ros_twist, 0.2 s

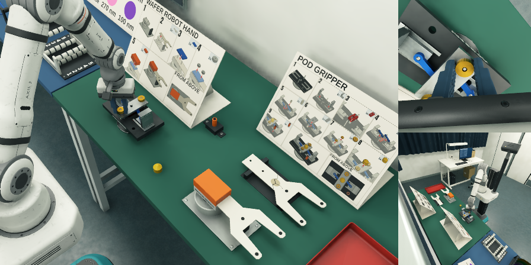R 480 191 92, -1 0 -100, -74 68 0, 24. Base. Camera 24 -737 1142, 42 49 -76, 75 -66 0

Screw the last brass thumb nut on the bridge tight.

twist: {linear: {x: -0.002, y: 0.000, z: -0.001}, angular: {x: 0.00, y: 0.00, z: -2.07}}
gripper: {position: 0.000}
cmd_vel: {linear: {x: 0.000, y: 0.000}, angular: {z: 0.00}}
